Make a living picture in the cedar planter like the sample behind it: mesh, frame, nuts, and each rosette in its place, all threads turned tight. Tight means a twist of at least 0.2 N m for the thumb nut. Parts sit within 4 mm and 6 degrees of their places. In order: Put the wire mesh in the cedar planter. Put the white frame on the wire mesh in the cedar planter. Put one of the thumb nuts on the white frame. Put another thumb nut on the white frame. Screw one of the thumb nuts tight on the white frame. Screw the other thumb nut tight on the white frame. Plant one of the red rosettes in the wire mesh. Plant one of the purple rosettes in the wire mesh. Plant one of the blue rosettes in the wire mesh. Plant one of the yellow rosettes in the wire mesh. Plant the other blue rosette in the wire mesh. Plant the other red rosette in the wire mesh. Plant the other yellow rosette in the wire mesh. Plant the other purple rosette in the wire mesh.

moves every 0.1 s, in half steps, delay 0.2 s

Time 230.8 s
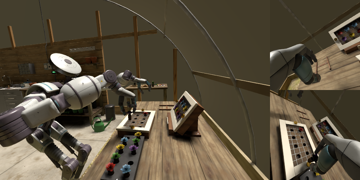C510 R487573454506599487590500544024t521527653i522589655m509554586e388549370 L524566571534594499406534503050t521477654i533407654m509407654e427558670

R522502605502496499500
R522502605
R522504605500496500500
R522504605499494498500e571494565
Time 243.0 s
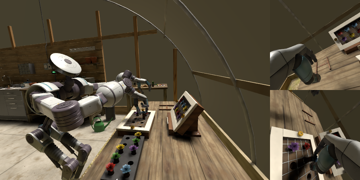C510 R510589488517594471586500550021t522529653i523585655m509554586e419554394 L524565571534594499406534503050t521477654i533407654m509407654e427558670

R500526500
R500526500e500506500
R500522500
R500512500
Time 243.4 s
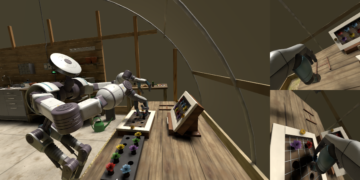C510 R510595488517594471586500551021t522529653i523585655m509554586e418557394 L524565571534594499406534503050t521477654i533407654m509407654e427559670

hold
hold
Rt500503500i500497500
Rt500501500i500499500
Rt500499500i500501500
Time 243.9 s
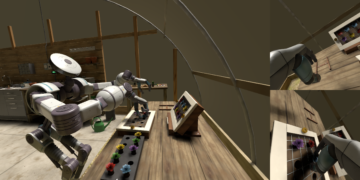C510 R510597488517594471586500551021t522529653i523585655m509554586e418557394 L524565571534594499406534503050t521477654i533407654m509407654e427559670

hold
Rt500499500i500501500
Rt500499500i500501500
Rt500497500i499503500
Rt500497500
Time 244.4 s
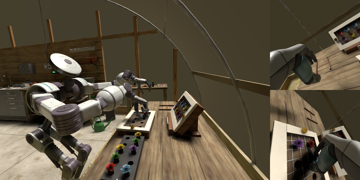C510 R510597488517594471586500551023t522527653i523587655m509554586e418557394 L524565571534594499406534503050t521477654i533407654m509407654e427559670

Ri500502500
Rt500499500i500502500m500500503
Rm500500505
Rm500500505
R500498500
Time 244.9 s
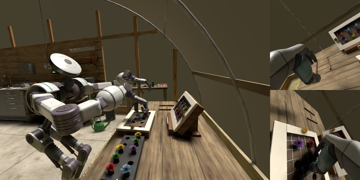C510 R510597488517594471586500551027t522524653i522591655m509554587e418557394 L524565571534594499406534503050t521477654i533407654m509407654e427559670

R500486500m500500502
R500468500m500500502
R500450500
R498440492500502500500t500499500i500501499
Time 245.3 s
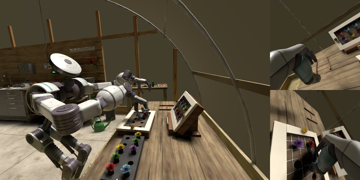C510 R510595488517594471586500551028t521524653i522591655m509554592e418556394 L524565571534594499406534503050t521477654i533407654m509407654e427559670

R492446462501508502500t500496500i499505499e484468481
R487462426504516503500t500494500i499507500e461476459
R484482403505520502500e449492449
R482496395505522502500e443502446
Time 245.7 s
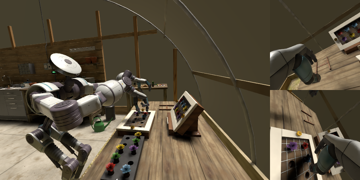C510 R509584483516594471588500547031t521522653i522594654m509554593e415550390 L524566572534594498406534503050t521477654i533407654m509407654e427558670

R482504395504522503500t500498500e442506449
R482500395503522501500t500499500e439502450
R480502396504522503500e438502453
R480502396505522502500e437502456
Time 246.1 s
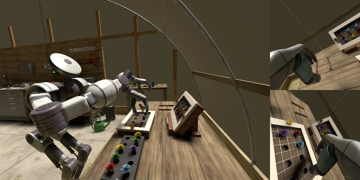C510 R505583461510596473595499533037t521518653i521598655m509554593e402551378 L524565571534594499406534503050t521477654i533407654m509407654e427558670

R482504395505522502500e439502459
R483508396504520503500e441504463
R484518412503518501500e450506472
R488528432503516501500
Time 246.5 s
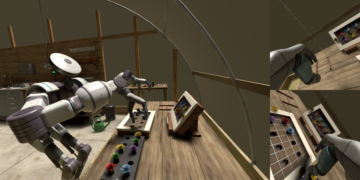C510 R501583439505597475599499517038t521518653i521598655m509554593e388552370 L524566571534594498406534503050t521477654i533407654m509407654e427559670

R492532459501510502500
R498530483
R501520497
hold
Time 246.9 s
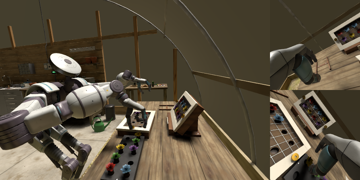C510 R498589426502597477600500508038t521518653i521598655m509554593e382554366 L524565571534594499406534503050t521477654i533407654m509407654e427559670

hold
hold
hold
R500510500
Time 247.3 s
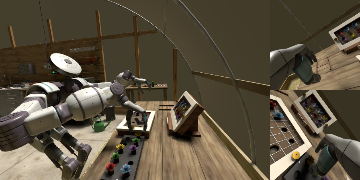C510 R498591426502597476600500508038t521518653i521598655m509554593e382554366 L524565571534594499406534503050t521477654i533407654m509407654e427559670

R500520500499500498500
R499528498
R499528498
R499526498
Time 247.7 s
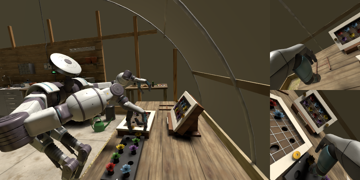C510 R498593426502597476600500508038t521518653i521598655m509554593e382556366 L524565571534594499406534503050t521477654i533407654m509407654e427559670

R500522500
hold
R500504500
R500500500
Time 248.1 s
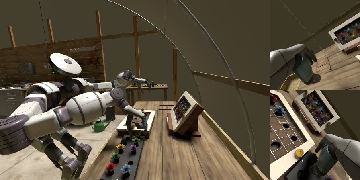C510 R498598426502597476600500508038t521518653i521598655m509554593e381558366 L524565571534594499406534503050t521477654i533407654m509407654e427559670

Rt500504500i500496500
Rt500507500i501493500
Rt500510500i501490500
Rt500509500i501494500
Rt500503500i501494500
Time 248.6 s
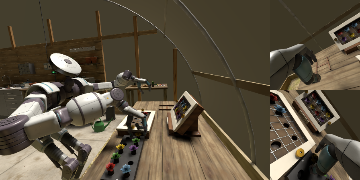C510 R498599426502597476600500508031t521522653i522593655m509554593e381558366 L524565571534594499406534503050t521477654i533407654m509407654e427559670

Rt500499500i500497500
Rt500500499i500496499m500500497
Rt500504499i500495499m500499496
hold
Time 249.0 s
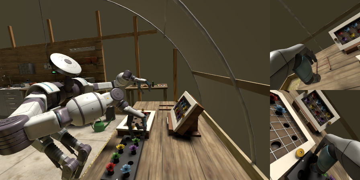C510 R498599426502597476600500508026t521525653i522589655m509554593e381558366 L524565571534594499406534503050t521477654i533407654m509407654e427559670

Rt501505500m500500496
hold
hold
hold
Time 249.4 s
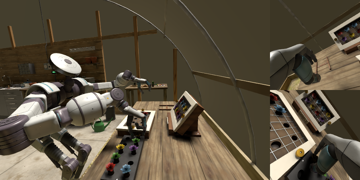C510 R498599426502597476600500508024t521526653i522587655m509554587e381558366 L524565571534594499406534503050t521477654i533407654m509407654e427559670

R500482500
R500462500e505478502
R500436500e508468503
R499420503e508466503
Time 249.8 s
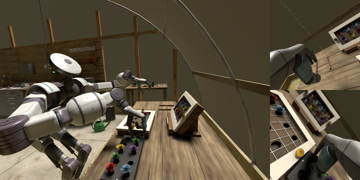C510 R498596426502597476600500508023t522527653i522587655m509554586e381556366 L524566571534594499406534503050t521477654i533407654m509407654e427558670

R499416512e514468506
R499422525e524468512
R498440553500492500500e531476516
R495458579500482500500e538484521
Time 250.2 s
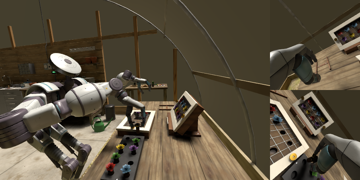C510 R498580427503597476600499508023t522527653i522587655m509554586e384549367 L524565571534594499406534503050t521477654i533407654m509407654e427558670

R494482598498478501500e545492526
R495496604500480500500e546496528
R494504606501480502500e550498533
R493506605501480502500e548498532
